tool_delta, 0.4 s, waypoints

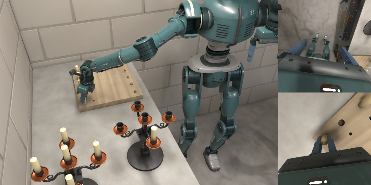R -306 863 1016, -26 97 6, 23 0 97, 19. L 477 523 850, 0 100 0, -99 0 -10, 110. Base. Camera 1780, -1 63 78, 100 2 0

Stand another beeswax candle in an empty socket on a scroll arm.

R503500489500499499481 B500500500
